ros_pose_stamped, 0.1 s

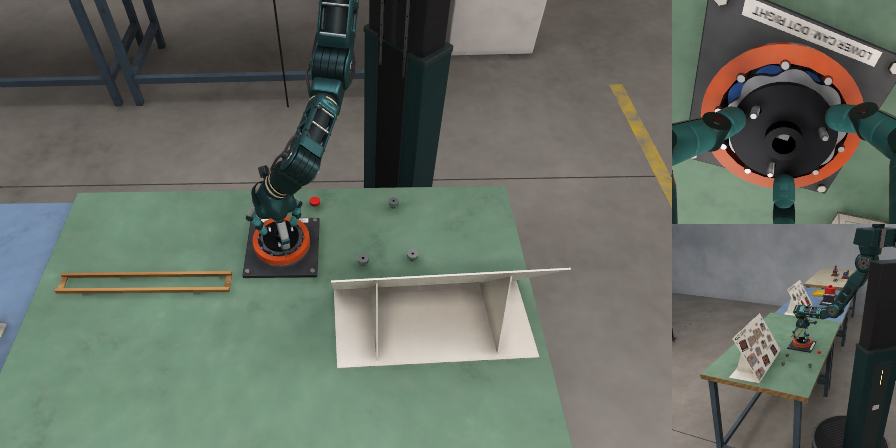R 464 180 865, 0 0 -100, -63 78 0, 67, tips 0 -41 151, 38 22 152, -36 21 152. Base. Camera 850 899 1859, -39 -50 -77, -76 64 -4
pose: {position: {x: 0.4643, y: 0.1802, z: 0.8646}, orientation: {x: 0.333, y: -0.943, z: -0.001, w: 0.002}}
gripper: {position: 0.0671}
thumb: {thumb_x: 0.0000, thumb_y: -0.0406, thumb_z: 0.1515}
index: {index_x: 0.0375, index_y: 0.0217, index_z: 0.1521}
middle: {middle_x: -0.0360, middle_y: 0.0208, middle_z: 0.1524}
base: {forward: 0.0000, left: 0.0000, turn_left: 0.000}

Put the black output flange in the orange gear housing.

pose: {position: {x: 0.4633, y: 0.1802, z: 0.8645}, orientation: {x: 0.333, y: -0.943, z: -0.001, w: 0.002}}
gripper: {position: 0.0520}
thumb: {thumb_x: 0.0000, thumb_y: -0.0402, thumb_z: 0.1509}
index: {index_x: 0.0305, index_y: 0.0177, index_z: 0.1501}
middle: {middle_x: -0.0305, middle_y: 0.0178, middle_z: 0.1499}
